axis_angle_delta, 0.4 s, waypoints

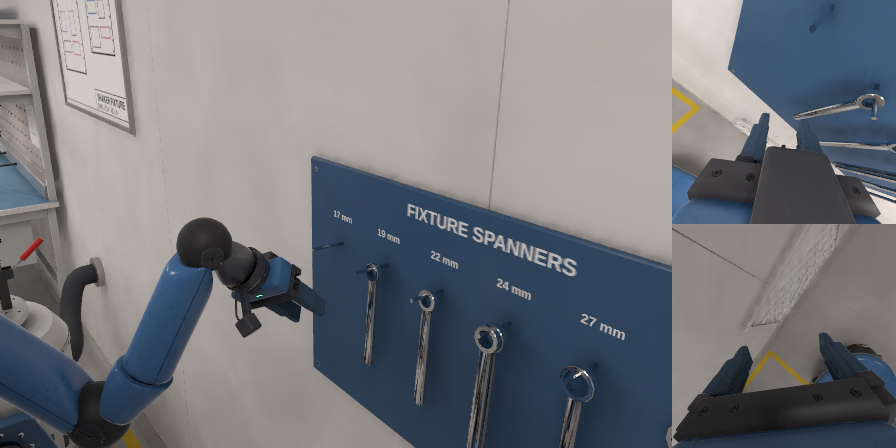R 521 -216 896, 39 0 -92, -65 -71 -27, 94. L 617 -10 1293, 74 0 -67, 39 -81 43, 41. Camera 154 -706 1732, 57 75 -33, 80 -60 0

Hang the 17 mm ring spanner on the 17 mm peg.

left position: 1.5 -4.6 3.9; rotation: 0.75 -0.01 -0.67 25.8
